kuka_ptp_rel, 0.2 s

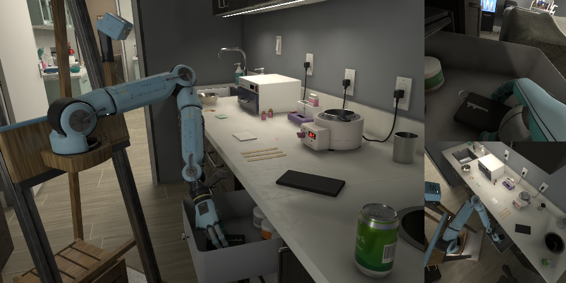R joints -75 78 -39 126 31 -17 103, 671 100 666, 41 16 -90, 46 -88 5, 60, tips 15 11 124, 24 86 126, 5 86 125, -10 43 56, -22 41 51. Torso joints 612. Camera 1146 -680 1306, -51 80 -32, 85 53 -5

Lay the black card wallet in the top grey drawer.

PTP_REL {A1 0.15, A2 0.97, A3 0.42, A4 -0.74, A5 0.52, A6 -0.12, A7 0.10}
GRIP(44.9)
SET_thumb({thumb_x -0.4, thumb_y -7.0, thumb_z 1.3})
SET_index({index_x 0.6, index_y 4.5, index_z 0.1})
SET_middle({middle_x 0.2, middle_y 3.7, middle_z 0.8})
